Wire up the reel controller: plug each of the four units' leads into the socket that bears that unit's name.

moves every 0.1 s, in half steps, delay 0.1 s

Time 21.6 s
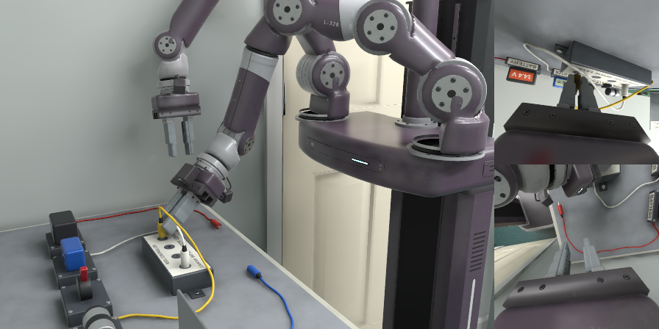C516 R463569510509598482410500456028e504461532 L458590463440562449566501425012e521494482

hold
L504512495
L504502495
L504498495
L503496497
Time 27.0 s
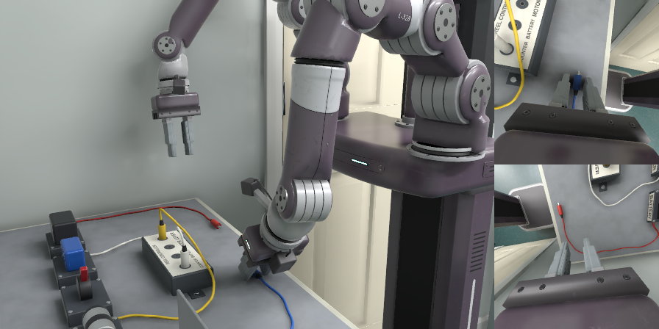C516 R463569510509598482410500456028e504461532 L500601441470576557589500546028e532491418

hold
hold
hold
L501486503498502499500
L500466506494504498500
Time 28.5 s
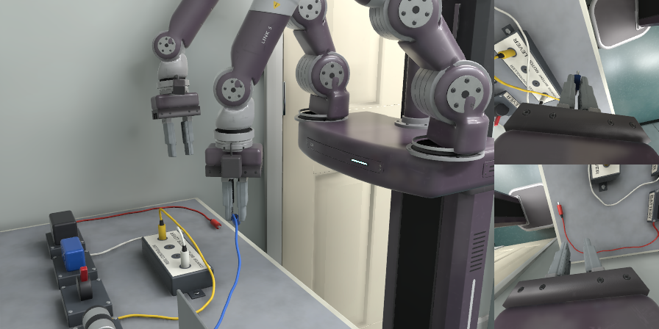C516 R463569510509598482410500456028e504461532 L493582455499600495599500484012e533469456

L464482531449546515500
L460486525450544519500
L456490519452544524500
L453494512455544527500
L452498503459542529500
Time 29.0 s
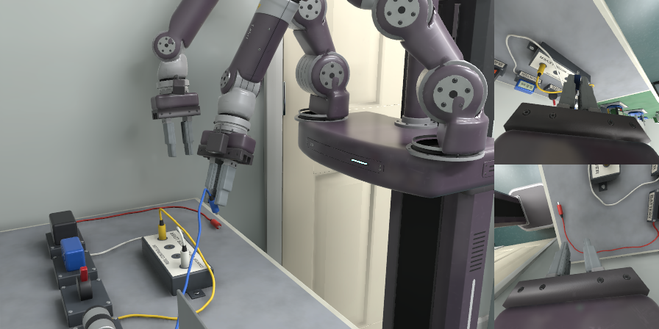C516 R463569510509598482410500456028e504461532 L482578462474587458585500447012e534471474

L455502493462540530500
L455504483472534528500
L450506470481524521500
L451510461489512511500
L458514460
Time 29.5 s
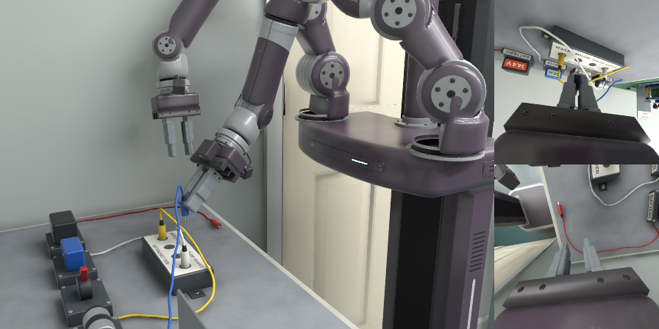C516 R463569510509598482410500456028e504461532 L469579460443565450566500425012e530479479

L471522465
L487528478
L498528489
Re498502499 L503520493e483514500
L504512495
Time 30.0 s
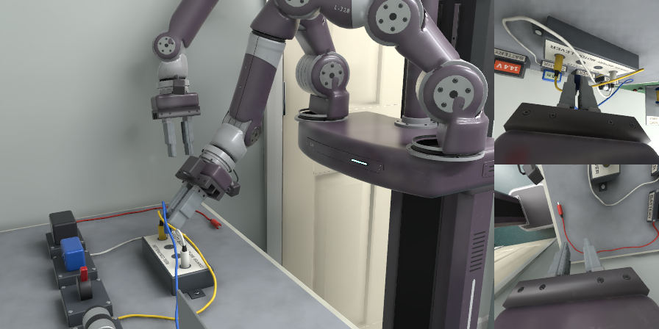C516 R463569510509598482410500456028e504461532 L463585454442564449566499425012e524486476

L503508497
hold
L503502499
hold
hold
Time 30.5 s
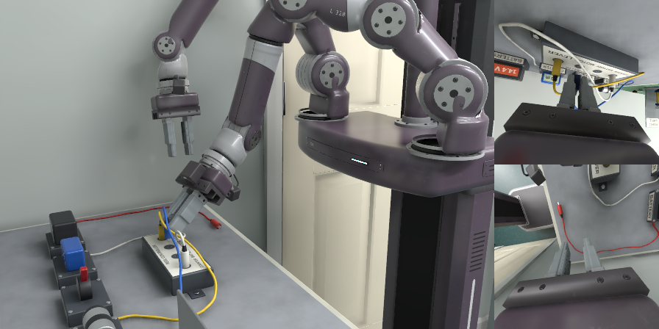C516 R463569510509598482410500456028e504461532 L463587454443564449566499425012e523487476

hold
hold
L503498497
hold
L503498497
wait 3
L504502500501500503500
L504506500
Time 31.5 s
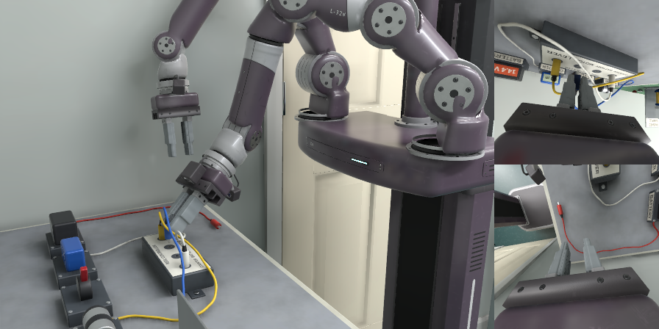C516 R463569510509598482410500456028e504461532 L463587454443564449566499425012e523487476

L505506498501500503500
L503504499
L503504499
L503508499
L503512499
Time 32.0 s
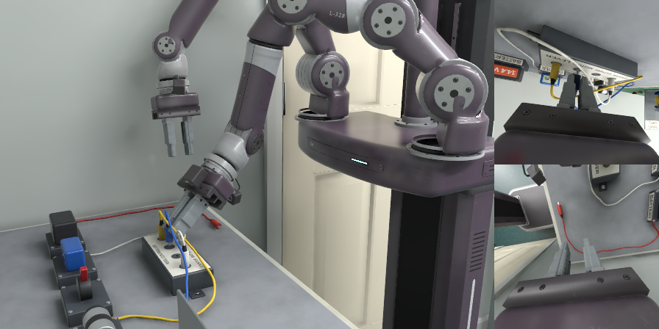C516 R463569510509598482410500456028e504461532 L463589454442564450566501425012e522489476

L503518499
L503526499
L503530499
L503524499
L504522500
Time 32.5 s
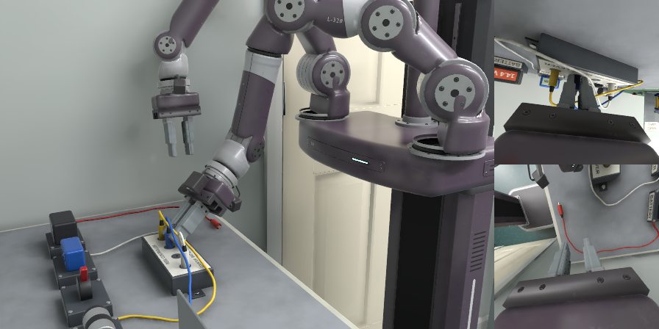C516 R463569510509598482410500456028e504461532 L463592454441562448566501425012e521492477

L505512498
L505504498
L505498498
L503496499
hold
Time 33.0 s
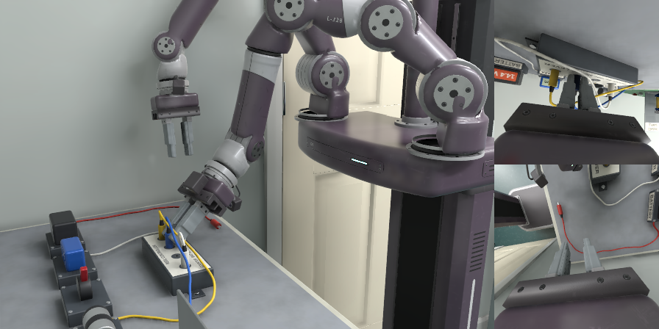C516 R463569510509598482410500456028e504462532 L463592454441563450566501425012e521491477

hold
hold
R503498499500500500512 L503496499500500500516
hold
hold
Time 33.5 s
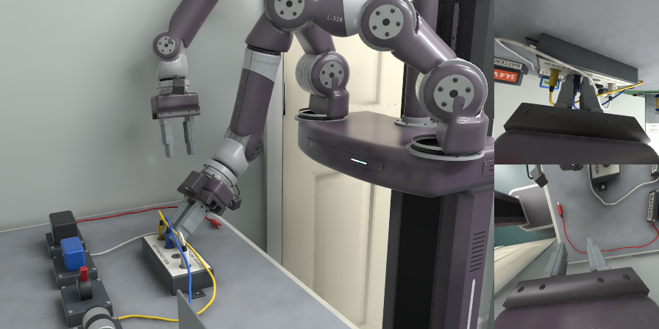C516 R463569510509598482410500456040e504461532 L463591454442564450566501425028e521491476

hold
L506496500
L522482504500498500500
L541466505503492497500
L562456485514474486500
L577452463527458476500
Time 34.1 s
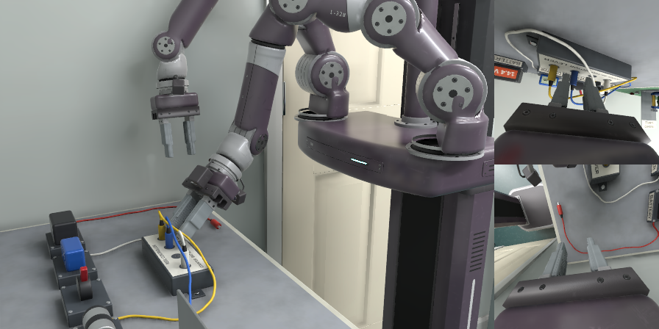C516 R463569510509598482410500456040e504461532 L467588454443565449567501426028e524487477

L579458445534448473500
R503500497 L577464436540444475500
R514512491494500498500 L573470430543444478500
R529528481487500495500 L570470426544444481500
R547544467478498489500 L568474424544444487500
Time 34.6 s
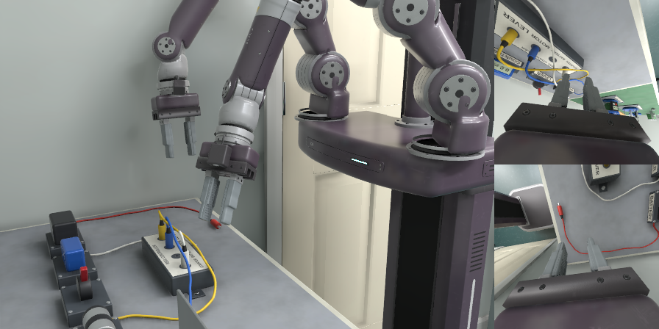C516 R464570509510598480410500456040e504462532 L486578441480588456592501461028e533469463

R562554456469498486500 L567474421546444492500
R566562453466498482500 L564476418546444497500
R562566458466498482500 L563478415548444499500
R545562468471498486500 L561478414545444505500
R530554479478498491500 L561478416542446508500
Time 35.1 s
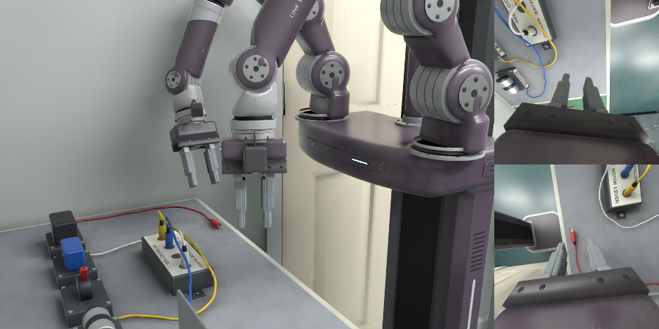C516 R478584499522588458411501454040e495471531 L503572421500600492600501510028e543462441

R516540491487500495500 L555482425535456509500
R507526498 L548486437526466510500
R502512501 L536490452515480506500
R502504501 L525494469
L513496484
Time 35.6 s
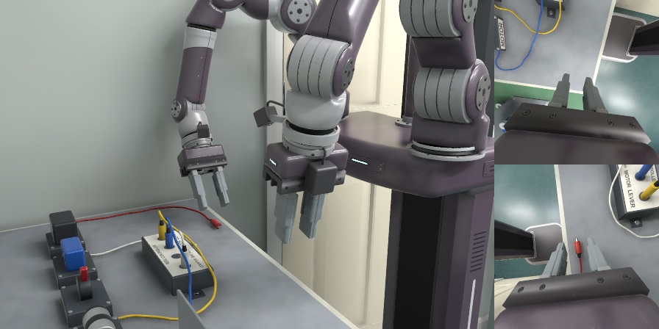C516 R482594496526582449411500454040e488481531 L515568403490598520590500544028e554462425

L506498496498500499500
hold
hold
hold
hold
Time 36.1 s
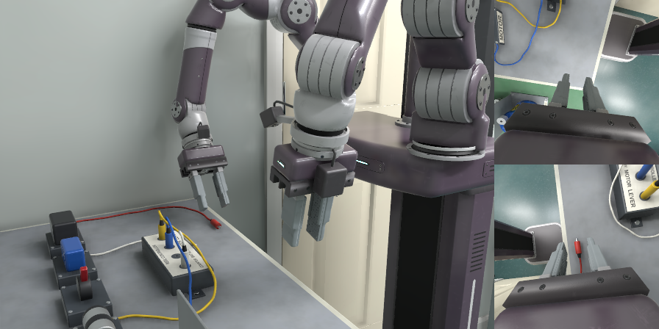C516 R482594496526582449411500454040e488481531 L517568400490598519590500544028e555463424

L501498503
L500498504
hold
L501500503
hold
hold
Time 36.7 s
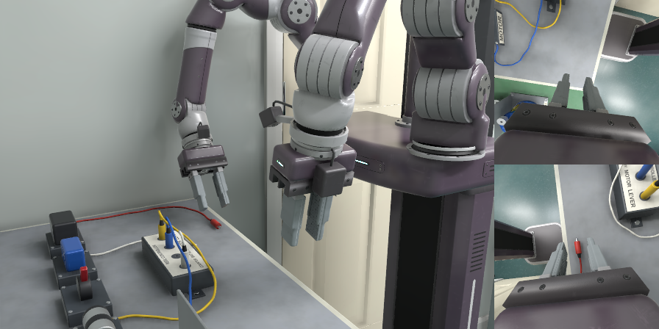C516 R482594496526582449411500454040e488481531 L516568401491598519590500544028e555463424

R499516502500500500488
R499532504
R499538504
R499532504
R501522503
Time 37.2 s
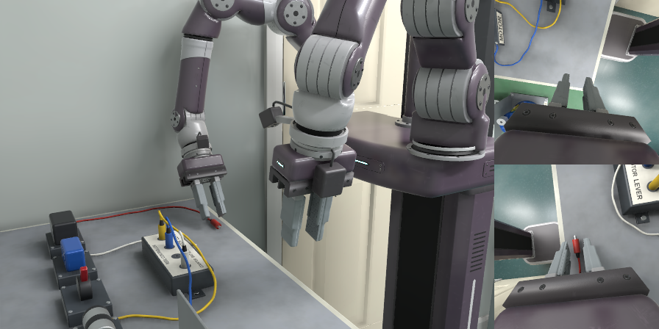C516 R481600496527582449411500454028e485486530 L516568401491598519590500544028e555463424

R502512501
R502506501
L502498501
hold
hold
R500498500500500500472
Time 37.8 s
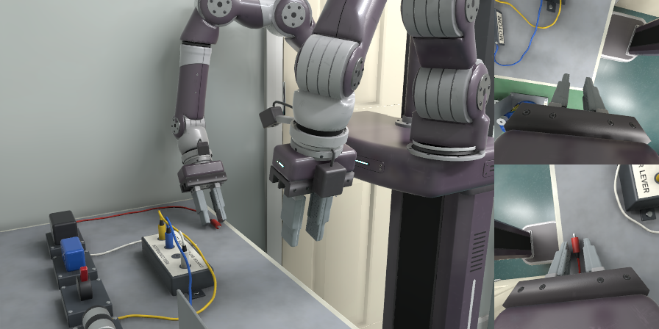C516 R481603496526582449411500454028e484489530 L516568401490598519590500544028e555463424

hold
hold
hold
R503486499501498503500
R507462494505496504500
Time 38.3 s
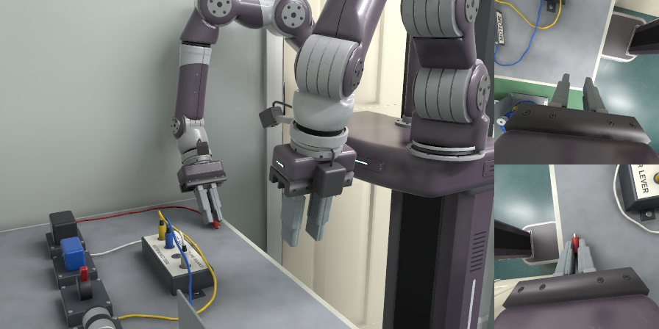C516 R481603496527582449411500454012e484489530 L516568401491598519590500544028e555463424

R511446483515486510500
R518444471529470518500
R522448459541460527500
R523454453543456532500
R523458447541454538500
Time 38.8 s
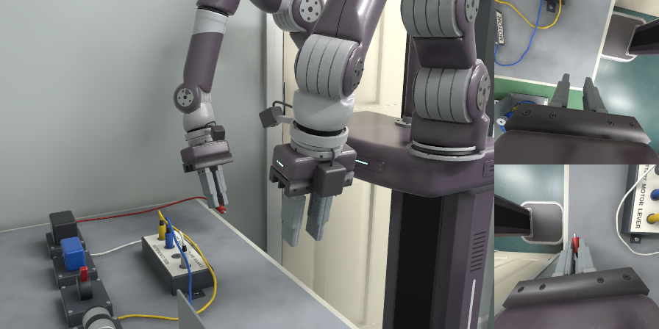C516 R485590489521595475424500435012e496474520 L516568401491598519590500544028e555463424

R519464445535456542500
R518468443532456545500
R514472441529456548500
R509476439524456548500
R504480439521456551500
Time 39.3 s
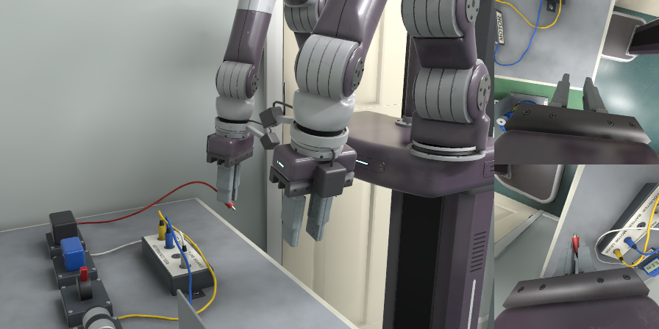C516 R489582474485599508456500410012e516466503 L517568401491598519590500544028e555463424

R499482437516454553500
R492484437510456556500
R483486440507456554500
R474490440504456555500
R466494444499458553500
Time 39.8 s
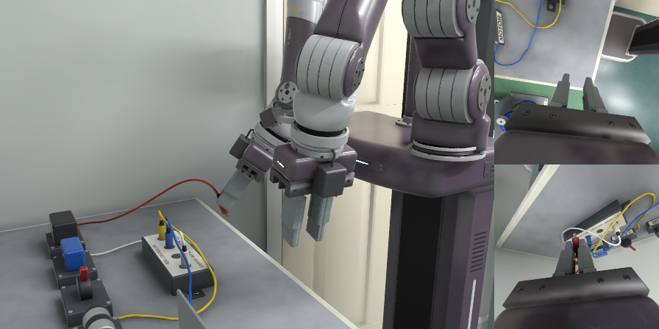C516 R487578457439579503495500400012e531472492 L517568401490598519590500544028e555463424

R460496448494462547500
R454498458495470535500
R449500471497484518500
R448502484
R451502494499500502500
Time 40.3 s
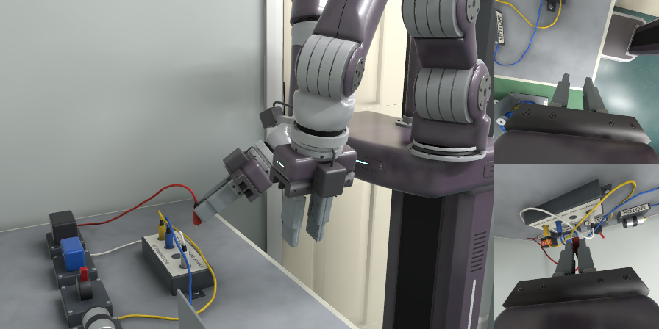C516 R476578445420558484520500402012e531482485 L517568401490598519590500544028e555463424

R460504499
R468508500
R478516502
R489524502
R497526503
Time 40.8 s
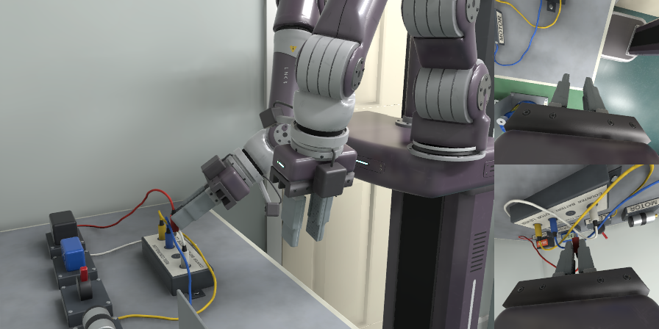C516 R467581444420557484520500402012e525486484 L517568401490598519590500544028e555463424

R502526505
R505524504
R505520504
R503514503
R501508503
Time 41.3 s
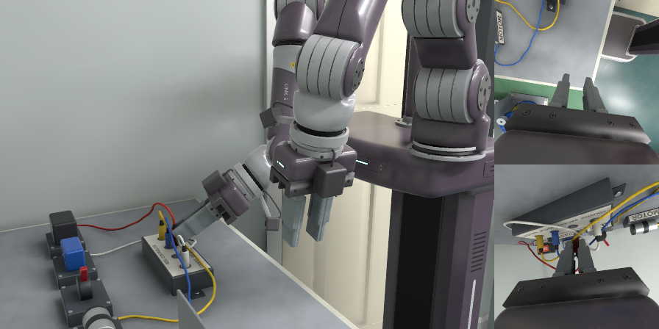C516 R468587444420557484520500402012e524491482 L517568401490598519590500544028e555463424

R501504503
hold
R501500503
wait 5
R499498504
hold
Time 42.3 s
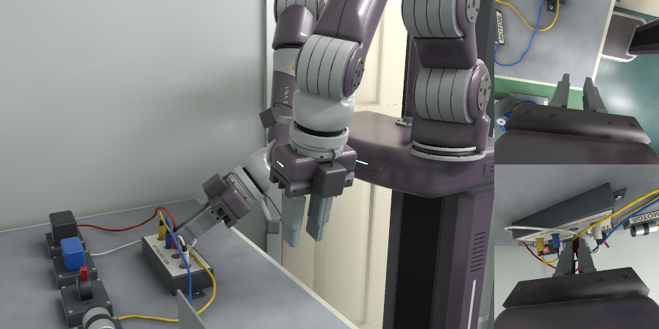C516 R468588444420557484520500402012e524493481 L517568401490598519590500544028e555463424

hold
hold
R503500503
R502504505
hold
R501504503
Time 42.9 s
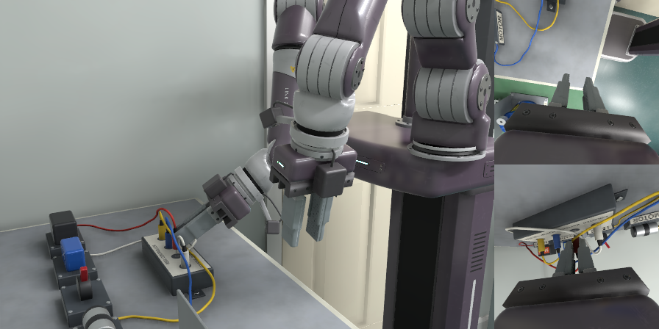C516 R468589444420557484520500402012e524493481 L517568401490598519590500544028e555463424

R501506503502500501500
R499508502
R499512502
R500518504
R500526504
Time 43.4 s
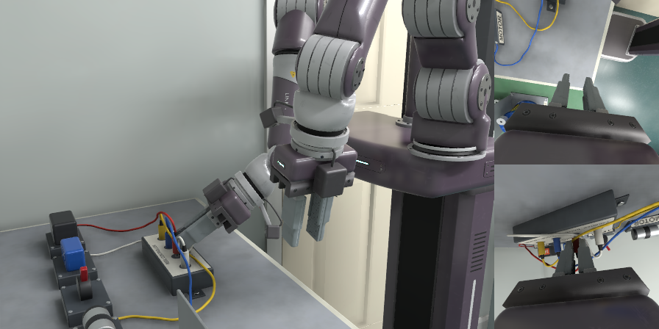C516 R468591444419557484520501402012e524495480 L517568401490598519590500544028e555463424

R500532504e493524484 Le500502500
R500530504
R500522504
R500512504
R500504504
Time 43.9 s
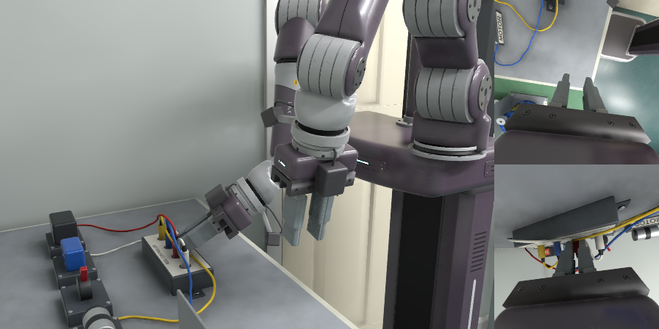C516 R468593444418554484519500402012e524497478 L517568401490598519590500544028e555463424

R500498504
R500496504
hold
hold
R500496504499500502516
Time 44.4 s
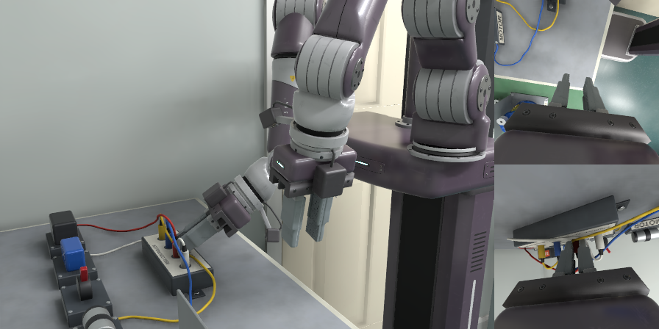C516 R468593444420557484520501402012e524496479 L516568401490598519590500544028e555463424

hold
hold
hold
R511492504
R529478507
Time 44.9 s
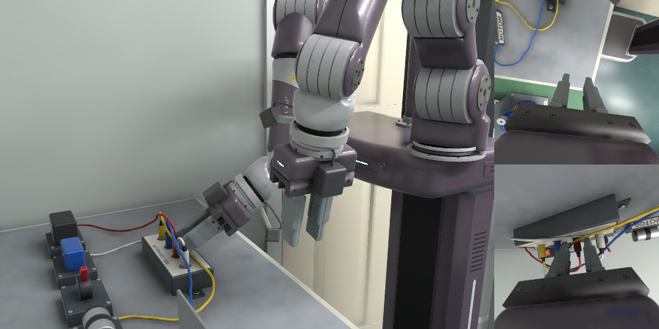C516 R468592444419557484520501402028e524495479 L517568401490598519590500544028e555463424

R549458511
R568438514
R571432515
R565436515
R547448512
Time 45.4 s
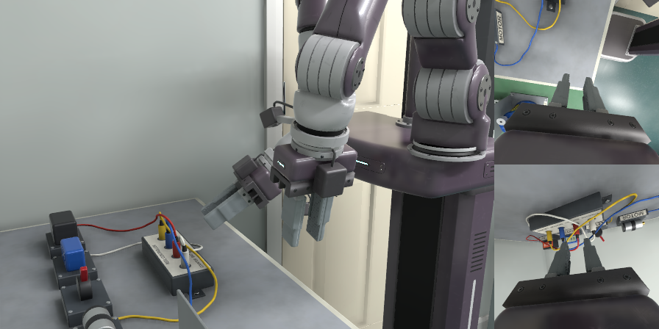C516 R482580447419557484520501402028e533485484 L517568401490598519590500544028e555463424

R529464507
R516480504
R507490505500502500500
hold
hold
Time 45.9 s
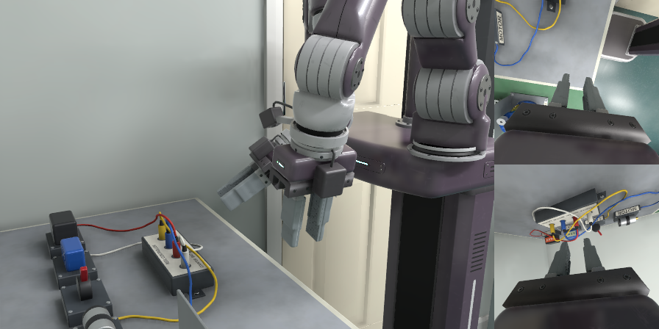C516 R488573448419557484519501402028e539478488 L516568401491598519590500544028e555463424

hold
hold
hold
hold
hold
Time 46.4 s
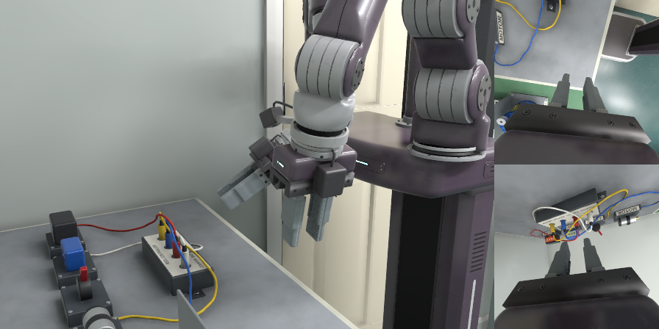C516 R488573448419557485519501402028e539478488 L517568401490598519590500544028e555463424

hold
hold
hold
hold
hold
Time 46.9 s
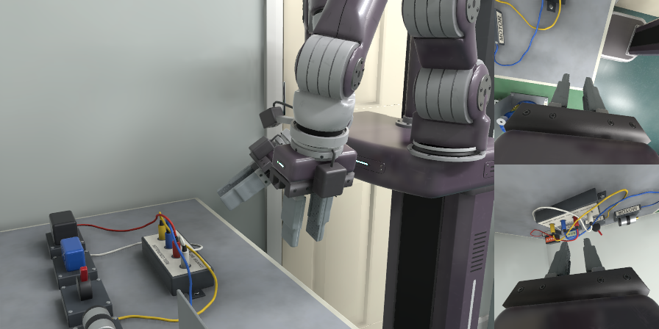C516 R488573448419557485519501402028e539478488 L517568401490598519590500544028e555463424

done
